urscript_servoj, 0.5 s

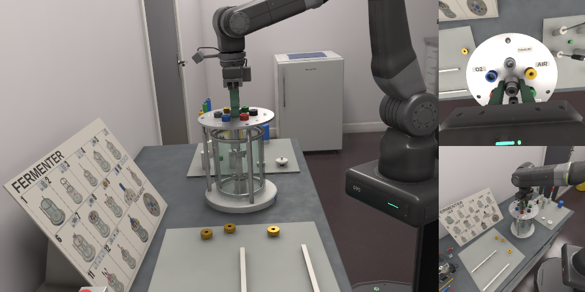R joints 16 24 81 0 74 16, 492 -188 251, 0 0 -100, -52 -86 0, 32. Torso joints 447. Base. Camera 985 719 512, -41 -85 -32, -89 46 -8
servoj([0.2706, 0.4217, 1.4190, -0.0012, 1.2986, 0.2732])
rq_move(181)
set_torso([0.447])
set_base([0.000, 0.000, 0.0000])

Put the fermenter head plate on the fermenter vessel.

servoj([0.2710, 0.4400, 1.4478, -0.0016, 1.2523, 0.2730])
rq_move(255)
set_base([0.000, 0.000, 0.0001])
